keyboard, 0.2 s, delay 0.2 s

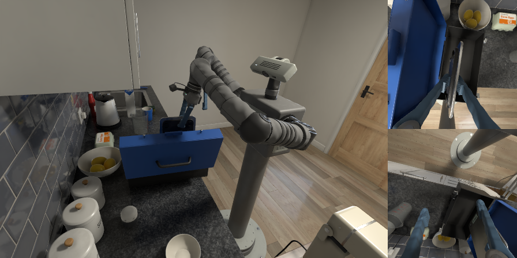R 37 406 1006, -12 99 -11, 69 0 -72, 124. L -34 412 774, -28 96 -6, -25 -1 97, 13. Camera 1630, 3 49 87, 100 -6 0

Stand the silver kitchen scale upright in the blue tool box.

L> d2 f36 s9 i1 x13
